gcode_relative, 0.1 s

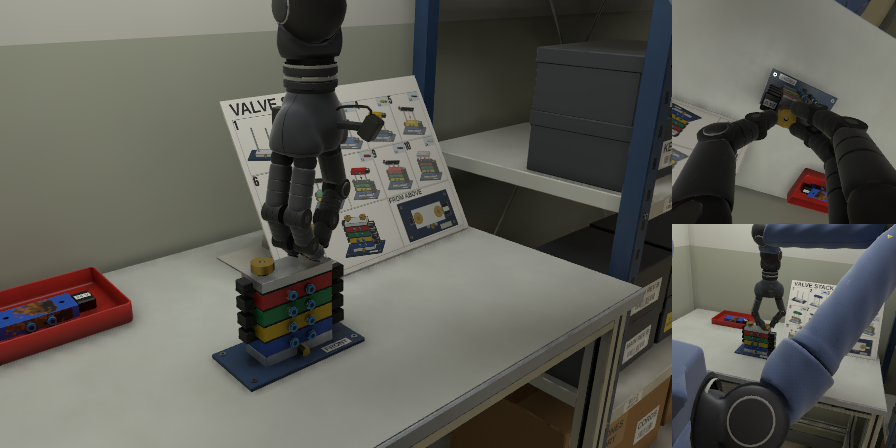R 630 -180 141, 0 0 -100, -18 98 0, 15, tips 0 -20 176, 15 18 177, -15 18 178. Base. Camera 152 331 427, 61 -71 -36, -76 -65 0

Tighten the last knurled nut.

G91 G1 X-0.9 Y0.5 Z0.4 A0.1 B0.0 C-9.6 S0.6
